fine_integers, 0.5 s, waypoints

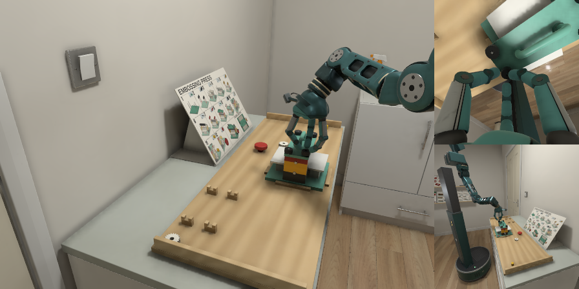R 201 -449 151, 1 0 -100, -100 7 -1, 21, tips 0 -23 152, 11 7 152, -18 10 152. Base. Camera 569 315 528, -13 -90 -42, -99 14 -1
20056,-44925,15126,-21394,22949,-79,2130,0,-2268,15165,1148,662,15168,-1811,1046,15183,0,0,0

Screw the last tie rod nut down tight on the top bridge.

20068,-45024,15090,-25509,18246,-58,1591,0,-1686,15223,1385,842,15288,-1444,815,15227,-3,0,-5
